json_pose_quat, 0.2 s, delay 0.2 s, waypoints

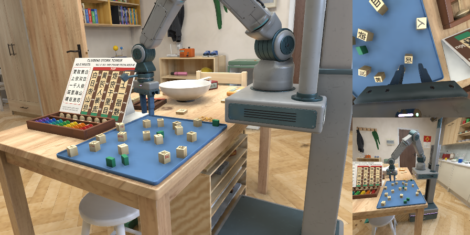R 475 253 66, 1 0 -100, 95 -31 1, 38. Base. Camera -159 1058 334, 51 -81 -28, -85 -52 -5
{"arm": {"position": [0.475, 0.253, 0.066], "rotation": [0.005, 0.808, 0.589, 0.003], "gripper": 0.038}, "base": [0.000, 0.000, 0.000]}

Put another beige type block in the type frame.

{"arm": {"position": [0.475, 0.268, 0.060], "rotation": [0.005, 0.843, 0.538, 0.003]}}
